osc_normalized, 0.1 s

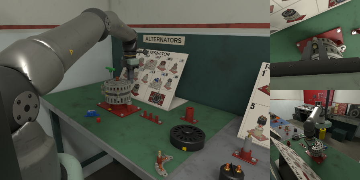R 652 -386 127, 0 0 -100, -98 -18 0, 15. Base. Camera -272 -118 404, 90 -29 -32, -31 -95 -1

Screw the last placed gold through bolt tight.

[0.006, 0.001, 0.005, 0.000, 0.001, 0.353, 0.73, 0.000, 0.000, 0.000]
